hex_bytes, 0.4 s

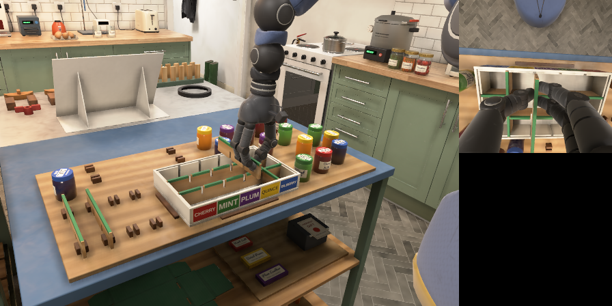R 79 404 809, -5 100 -3, -84 -6 -54, 0, tips 0 -11 176, 15 11 177, -15 11 177. Base. Camera 525, 2 43 90, 100 -5 0

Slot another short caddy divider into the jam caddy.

7F87E686C800800800FFF800800800800800800800800800800800800
